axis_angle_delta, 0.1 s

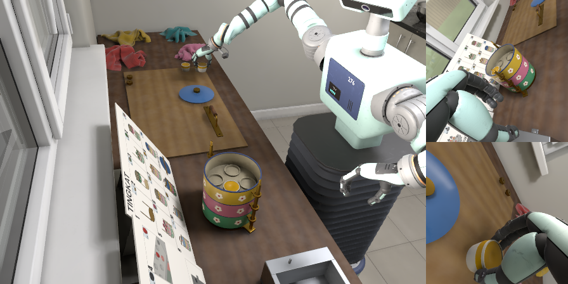R 409 -609 107, -8 -33 -94, 97 -25 0, 38, tips 13 12 104, 18 63 105, 3 63 105. L 315 398 275, 6 -6 -100, -70 71 -8, 38, tips 13 -14 104, 18 -65 105, 4 -65 105. Base. Camera 781 778 796, -24 -74 -62, -96 27 5

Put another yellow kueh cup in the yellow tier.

right position: 1.1 4.3 2.5; rotation: 0.54 0.84 -0.09 0.1; gripper: 2.3; thumb: 0.0 1.1 -0.1; index: 0.0 -0.7 -0.1; middle: 0.0 -0.4 -0.1
left position: 0.0 0.0 0.0; rotation: -0.95 0.32 -0.02 0.1; gripper: 3.8; thumb: 0.0 0.0 0.0; index: 0.0 0.0 0.0; middle: 0.0 0.0 0.0
base: 0.0 0.0 0.0
